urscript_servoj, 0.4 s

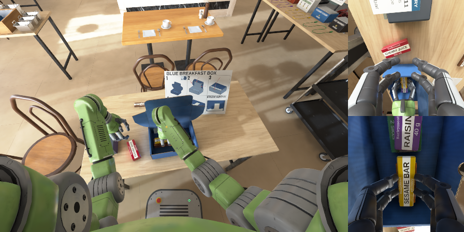R joints -35 0 37 61 138 123 -17, 440 53 59, -1 0 -100, -99 -17 1, 30, tips 18 -22 146, 18 24 146, -18 24 146, -18 -23 146. L joints 20 -22 60 77 123 161 -80, 426 264 164, 2 -23 -97, 100 9 0, 25, tips 18 20 147, 18 -20 147, -18 -20 146, -18 20 146. Torso joints 776. Base. Head 0 57. Camera 103 2 829, 54 0 -84, 0 -100 0
servoj([-0.6076, 0.0017, 0.6521, 1.0659, 2.4007, 2.1434, -0.3028]) # right
rq_move(194) # right
set_thumb([0.018, -0.022, 0.146]) # right
set_index([0.018, 0.024, 0.146]) # right
set_middle([-0.018, 0.024, 0.146]) # right
set_ring([-0.018, -0.023, 0.146]) # right
servoj([0.3480, -0.3876, 1.0413, 1.3497, 2.1519, 2.8048, -1.3913]) # left
rq_move(205) # left
set_thumb([0.018, 0.020, 0.147]) # left
set_index([0.018, -0.020, 0.147]) # left
set_middle([-0.018, -0.020, 0.146]) # left
set_ring([-0.018, 0.020, 0.146]) # left
set_torso([0.776])
set_base([0.000, 0.000, 0.0000])
set_head([0.0007, 0.9936])

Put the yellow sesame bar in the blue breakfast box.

servoj([-0.6051, 0.0098, 0.6251, 1.0624, 2.4244, 2.1023, -0.2815]) # right
rq_move(190) # right
set_thumb([0.018, -0.023, 0.146]) # right
set_index([0.018, 0.025, 0.146]) # right
set_middle([-0.018, 0.025, 0.146]) # right
servoj([0.3296, -0.2876, 1.2548, 1.1299, 2.1572, 2.8855, -1.3891]) # left
set_index([0.018, -0.021, 0.147]) # left
set_head([-0.0008, 0.9921])
